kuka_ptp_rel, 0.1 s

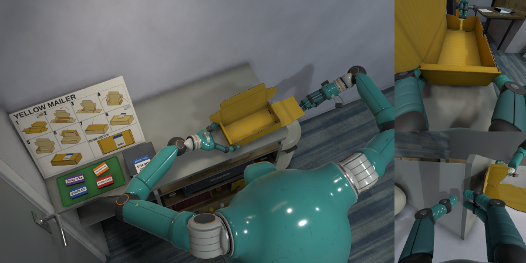R joints 25 63 -13 69 124 -90 -103, 420 -372 875, 4 86 -51, -8 52 85, 10, tips 0 -14 145, 12 13 146, -12 13 146. L joints 53 48 -62 99 126 -32 18, 420 -30 893, 1 -94 -35, -100 -1 0, 105, tips 0 60 146, 12 -64 148, -12 -62 147. Torso joints 480. Base. Camera -247 338 2332, 45 -16 -88, -39 -92 -4

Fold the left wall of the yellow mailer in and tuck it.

R: PTP_REL {A1 -0.30, A2 -0.04, A3 0.09, A4 0.82, A5 -0.04, A6 0.47, A7 0.43}
R: GRIP(10.1)
L: GRIP(90.7)
